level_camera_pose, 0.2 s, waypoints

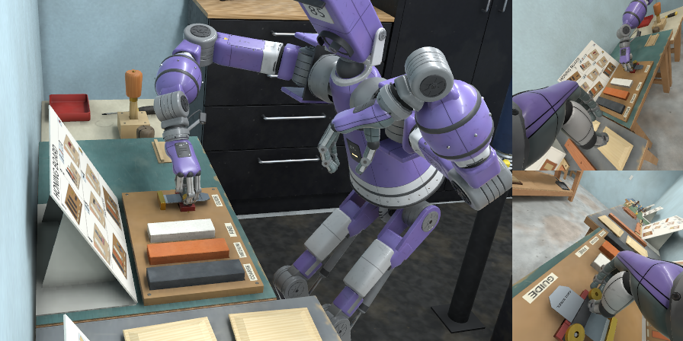R -98 777 1358, 0 100 0, 41 0 -91, 18, tips 15 30 124, 24 62 125, 6 63 125, -10 42 58. L 211 494 1024, 0 100 0, 95 0 -30, 30, tips 15 -24 124, 21 -69 126, 4 -69 125, -12 -70 122. Base. Camera 834, 4 45 89, 100 -9 0
R476694590500600500541500409018t500500500i500500500m500500500r500500500 L553623506500600500595500470030t500500500i500500500m500500500r500500500 B500500500

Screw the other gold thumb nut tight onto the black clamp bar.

R475694589500600500512500401004t501506498i498497499m500498499
